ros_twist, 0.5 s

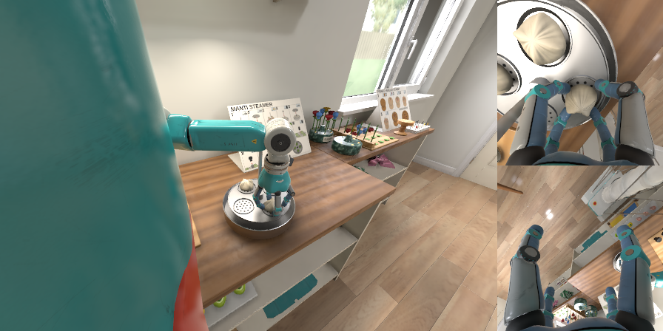R 412 -74 505, 0 0 -100, 0 100 0, 126, tips 0 -73 123, 72 0 123, 0 72 123, -72 0 123. L 356 349 73, 0 1 -100, 93 -37 0, 51, tips 0 37 123, 28 0 123, 0 -28 123, -28 0 123. Base. Head 60 32. Camera 121 78 428, 42 74 -53, 87 -50 0

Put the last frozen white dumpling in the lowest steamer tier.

right_twist: {linear: {x: 0.000, y: 0.000, z: 0.000}, angular: {x: 0.00, y: 0.00, z: 0.00}}
right_gripper: {position: 0.126}
right_thumb: {thumb_x: 0.000, thumb_y: 0.000, thumb_z: 0.000}
right_index: {index_x: 0.000, index_y: 0.000, index_z: 0.000}
right_middle: {middle_x: 0.000, middle_y: 0.000, middle_z: 0.000}
right_ring: {ring_x: 0.000, ring_y: 0.000, ring_z: 0.000}
left_twist: {linear: {x: 0.000, y: 0.000, z: 0.000}, angular: {x: 0.00, y: 0.00, z: 0.00}}
left_gripper: {position: 0.060}
left_thumb: {thumb_x: 0.000, thumb_y: 0.000, thumb_z: 0.000}
left_index: {index_x: 0.022, index_y: -0.002, index_z: 0.002}
left_middle: {middle_x: 0.000, middle_y: -0.022, middle_z: 0.002}
left_ring: {ring_x: -0.024, ring_y: 0.000, ring_z: 0.001}
cmd_vel: {linear: {x: 0.000, y: 0.000}, angular: {z: 0.000}}
head: {pan: 0.00, tilt: 0.00}
